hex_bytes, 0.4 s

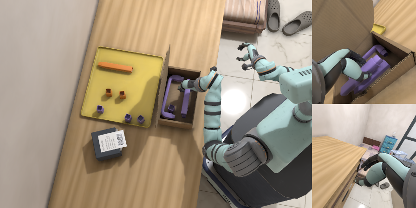R 341 1636 747, -51 83 24, 20 -15 97, 33, tips 13 16 104, 18 62 105, 4 62 105. L 111 1713 605, 0 100 0, 99 0 -16, 20, tips 12 -23 104, 17 -55 105, 3 -56 105. Base. Camera 2567, -2 95 30, 100 2 0

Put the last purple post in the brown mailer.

8008008008008008009678008008008008008008008008008017FB938800800800F127EF81380D7FF7ED802800800800800800800
